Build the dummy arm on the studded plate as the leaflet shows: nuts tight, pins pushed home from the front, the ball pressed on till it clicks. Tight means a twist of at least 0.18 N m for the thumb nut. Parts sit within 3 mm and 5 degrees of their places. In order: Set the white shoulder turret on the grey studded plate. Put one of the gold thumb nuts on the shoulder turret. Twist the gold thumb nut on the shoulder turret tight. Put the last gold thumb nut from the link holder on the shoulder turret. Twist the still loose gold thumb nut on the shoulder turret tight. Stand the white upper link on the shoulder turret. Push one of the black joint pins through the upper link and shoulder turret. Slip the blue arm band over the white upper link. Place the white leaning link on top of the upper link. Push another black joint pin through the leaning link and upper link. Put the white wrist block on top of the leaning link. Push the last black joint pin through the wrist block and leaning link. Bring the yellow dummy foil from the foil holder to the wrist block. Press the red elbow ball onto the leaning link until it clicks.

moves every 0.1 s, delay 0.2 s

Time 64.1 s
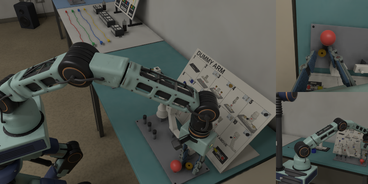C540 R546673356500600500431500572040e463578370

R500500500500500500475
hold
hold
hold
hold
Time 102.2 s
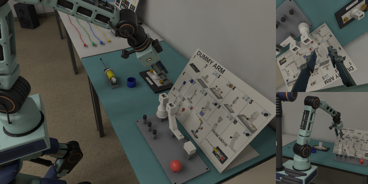C540 R526626422552582523483484597040e410535396

R488524484493489494500
R492516490496493497500
R496508496498497499500
R499503498499499500500
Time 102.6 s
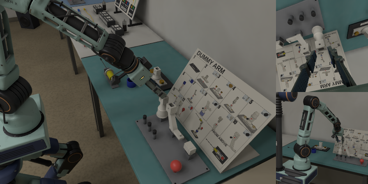C540 R520636413557578525461498592040e406534393

hold
R500500500
R501501501
R504506502
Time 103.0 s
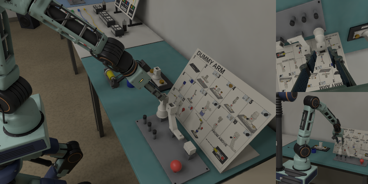C540 R520638412557578526459500591040e406535392

R508511503
R512516505
R513518506
R511515506e518505493
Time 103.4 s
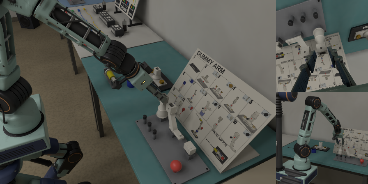C540 R522641413556579525459500591040e409535392

R506509504
R503503500
hold
hold
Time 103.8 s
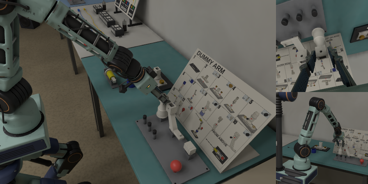C540 R526646415556579525459500591040e417537389

R500500500500500500483
hold
hold
hold
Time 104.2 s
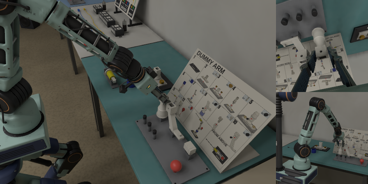C540 R526646415556579525459500591034e417538389

hold
hold
hold
hold
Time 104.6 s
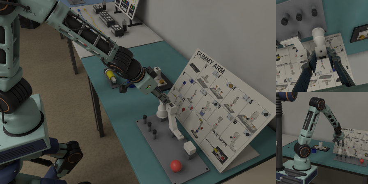C540 R526646415556579525459500591032e417538389

R500495500
R499489500
R499480501
R500473504
R500472514
R500474524
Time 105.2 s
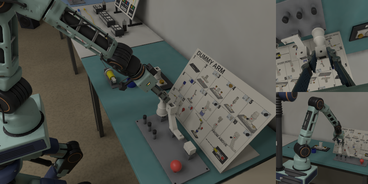C540 R526642415557578525459500591032e414536391

R500479535
R501484544
R501489550
R500490552
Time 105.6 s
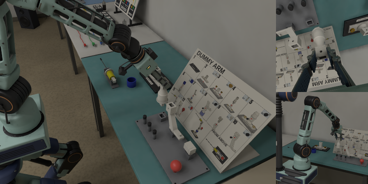C540 R526631425556579525459500591032e409535395

R500491553
R500492552
R500495552
R499496552
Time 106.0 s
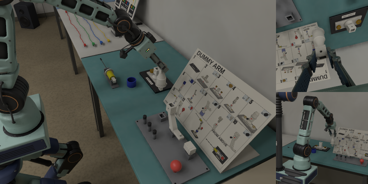C540 R526626447556579525459500591032e411536401

R500497551
R500498551501500499500
R500501550
R499503546
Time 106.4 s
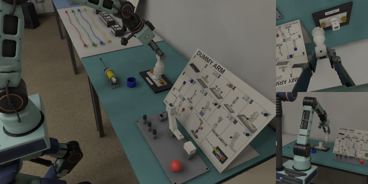C540 R526624470556579525459500591032e416538409

R500504532
R500504520
R500503509
hold
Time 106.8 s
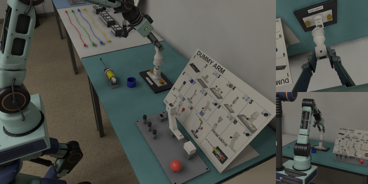C540 R526626488557578525460500591032e420542419

hold
hold
R500502500
R500505500
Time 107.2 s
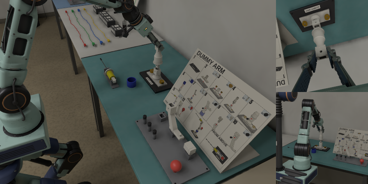C540 R526626491557578526459500591032e421543421

R500508500
R499508500
R499505500
hold
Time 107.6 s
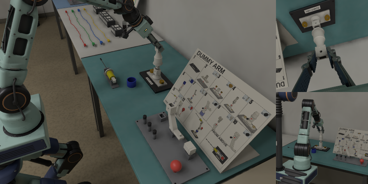C540 R526628491557578526459499591032e421543421

R500500500500500501500
hold
hold
R500506500
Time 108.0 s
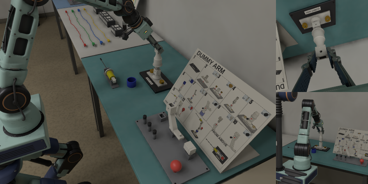C540 R525630491556578526459499591032e422544421

R500513500
R500515500
R499511500
R499506500
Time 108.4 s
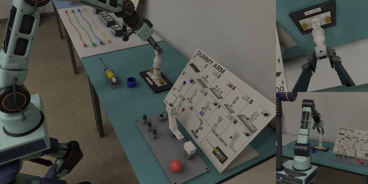C540 R526633491556579526459499591032e422544422

hold
hold
R500502500500500500515
R500502500500500500514
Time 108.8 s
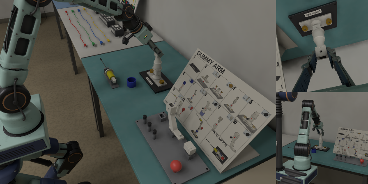C540 R525635491557578526459500591032e423545423

hold
hold
hold
hold
